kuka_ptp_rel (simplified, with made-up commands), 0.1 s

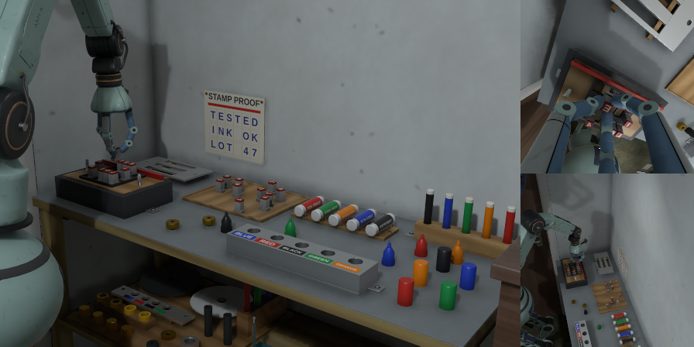R joints -37 21 109 -12 44 126, 354 267 114, 2 -4 -100, 17 -98 5, 13, tips 0 -13 146, 13 7 146, -14 8 146. Torso joints 239. Base. Camera -409 -1071 517, 65 70 -29, 74 -68 1

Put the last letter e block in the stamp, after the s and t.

PTP_REL {A1 0.02, A2 0.37, A3 0.29, A4 -0.16, A5 -0.68, A6 0.20}
GRIP(0.0)
SET_index({index_x -1.0, index_y 0.4, index_z -0.1})
